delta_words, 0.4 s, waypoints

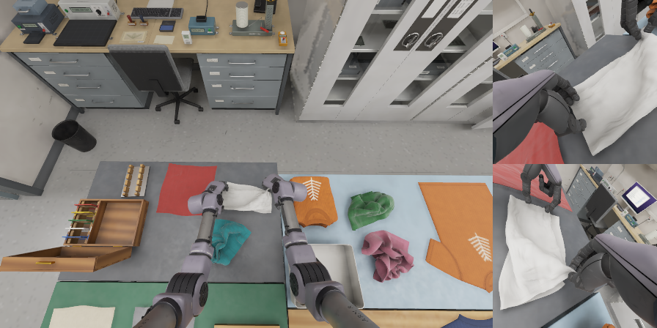R 112 923 276, 1 100 1, -70 0 71, 0, tips 16 42 122, 21 57 125, 5 53 124, -12 43 56, -28 40 51. L -116 948 258, 15 99 -3, -26 1 -96, 38, tips 15 -20 124, 23 -74 126, 5 -73 125, -11 -40 66, -27 -37 59. Base. Camera 1772, 0 91 41, 100 0 0

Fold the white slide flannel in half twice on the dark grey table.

R right 0t503521490i499485494m500489494r500499501l500499501 L down 10 tipaway 0 open 1t500500501i500500500m500499501r500500500l500500500 B500500500
